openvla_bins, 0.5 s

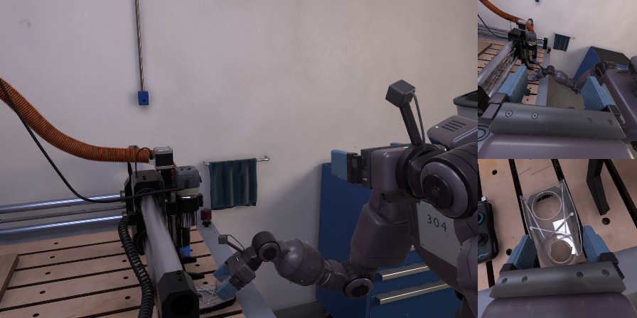R -51 369 1110, -75 66 5, -16 -25 96, 82. L 198 0 576, -28 -13 95, 96 -11 27, 94. Camera 685, -1 -97 -24

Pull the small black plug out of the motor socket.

140 91 125 128 128 128 222 128 128 128 128 128 128 255
